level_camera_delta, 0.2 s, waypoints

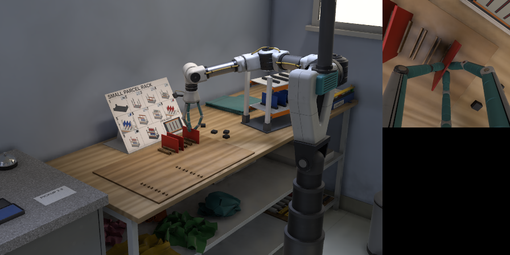R -2 871 2265, 0 100 1, 66 0 75, 8, tips 0 -11 200, 9 5 200, -9 5 200. Base. Camera 945, 0 36 93, 100 0 0

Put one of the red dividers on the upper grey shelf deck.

R499500499499500499492t500502500i495497500m505497500 B500500500
